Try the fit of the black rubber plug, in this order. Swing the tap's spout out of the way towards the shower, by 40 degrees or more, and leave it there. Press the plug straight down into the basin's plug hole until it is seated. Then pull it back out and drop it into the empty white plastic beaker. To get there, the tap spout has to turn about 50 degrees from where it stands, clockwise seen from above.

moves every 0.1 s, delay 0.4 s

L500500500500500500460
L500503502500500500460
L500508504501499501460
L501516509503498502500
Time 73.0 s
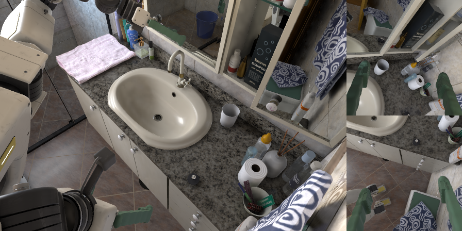C551 R478629293518590540594496467124e455567190 L511619431587550497520459411124e383602469

L501527514504497502460
L501537519505496503460
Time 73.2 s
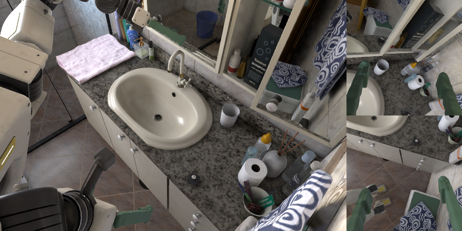C551 R478629293518590540594496467124e455567190 L511619431587550497520460411123e383602469

L499543521506495504460
L498547521507494505460
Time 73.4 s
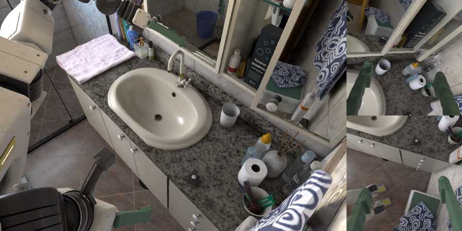C551 R478629293518590540594496467124e455567190 L511622433586551499522462410100e383601469

L497548520507494504460
L496549517507495504460e506503501
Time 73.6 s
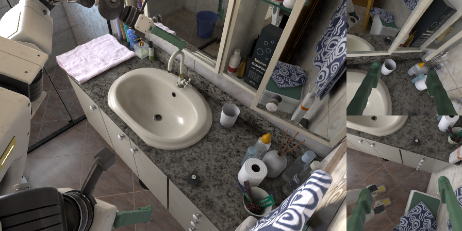C551 R478629293518590540594496467124e455567190 L511631437585553504525466410071e381601468

L494549516507495505472e509505502
L494549516507495505500e510507503
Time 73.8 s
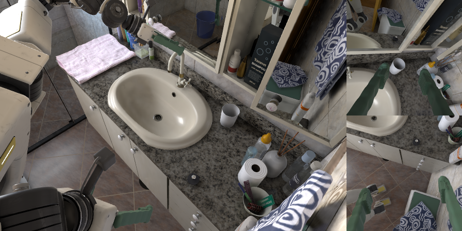C551 R478629293518590540594496467124e455567190 L511641442582556510531471409042e381600468

L494550517507495504500
L497549519507494504500
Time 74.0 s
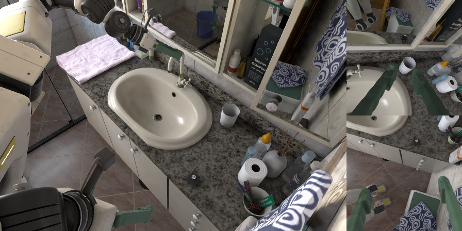C551 R478629293518590540594496467124e455567190 L510652446580557517535477409013e382601468

L501546522507494505500
L505540524506495504500
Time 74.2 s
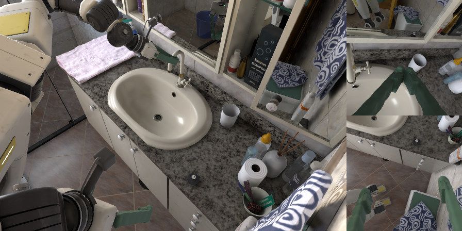C551 R478629293518590540594496467124e455567190 L509663449577559523539483409000e384602469

L507533525505496503500
L506523520504497502500
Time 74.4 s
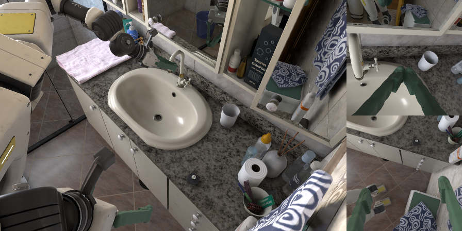C551 R478629293518590540594496467124e455567190 L508674454574560529543489411000e388604470

L505514513502498502500
L503507506501499501500
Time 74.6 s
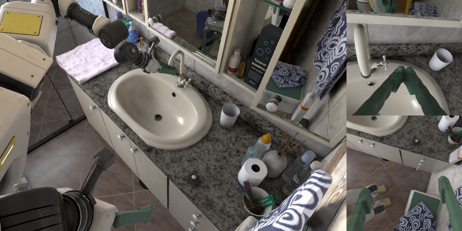C551 R478629293518590540594496467124e455567190 L509683459571561535547495412000e392606470

hold
hold
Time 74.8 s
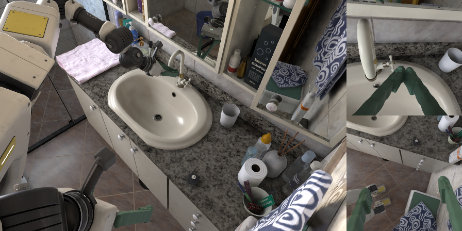C551 R478629293518590540594496467124e455567190 L511689464569561538549499413000e395608471

hold
hold
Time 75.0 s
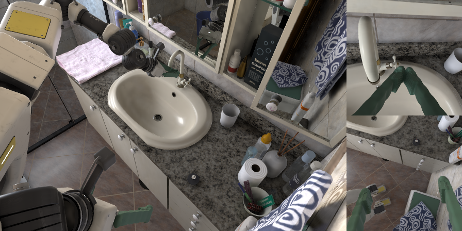C551 R478629293518590540594496467124e455567190 L511691465568562539550500413000e397609471

L499500506
L497500512
L493501518500501500500
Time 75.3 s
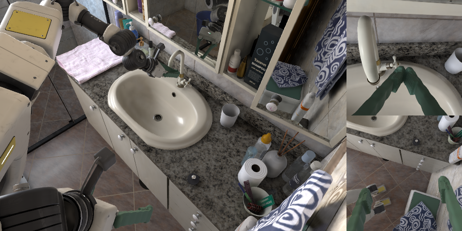C551 R478629293518590540594496467124e455567190 L511691465568561540550500413000e397609471

L489501522500503500500
L485501525500503500500e478487497
L485500527500503500500
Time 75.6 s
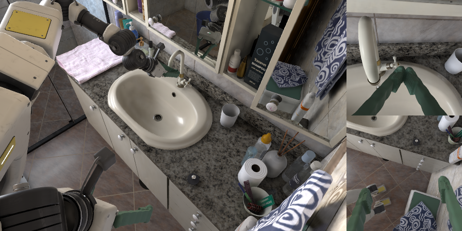C551 R478629293518590540594496467124e455567190 L511691467568561540550500414000e395608471

L488500527500504500500
L491500527500504500500
